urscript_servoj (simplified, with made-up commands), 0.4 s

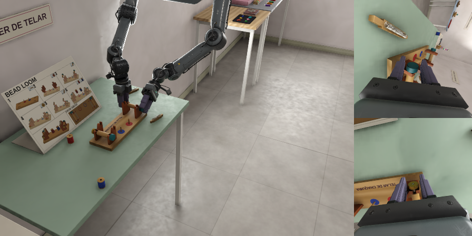R joints 51 -9 -25 19 -35 -65 -36, 602 -54 59, 0 -1 -100, -100 -3 0, 35. L joints 38 15 -95 63 34 -47 -21, 598 64 58, 87 3 -50, 50 1 87, 41. Torso joints 702. Base. Camera 1778 798 952, -75 -35 -57, -43 90 1
right: servoj([0.8900, -0.1543, -0.4445, 0.3335, -0.6152, -1.1379, -0.6260])
right: rq_move(159)
left: servoj([0.6668, 0.2556, -1.6516, 1.1072, 0.6013, -0.8171, -0.3604])
left: rq_move(145)
set_torso([0.702])
set_base([0.000, 0.000, 0.0000])

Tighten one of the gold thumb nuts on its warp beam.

right: servoj([0.6836, 0.0176, -0.6704, 0.8289, -0.6582, -1.0944, -0.3782])
right: rq_move(157)
left: servoj([0.6234, 0.2863, -1.2764, 1.2146, 0.0435, -0.9304, -0.3013])
set_base([0.000, 0.000, 0.0003])
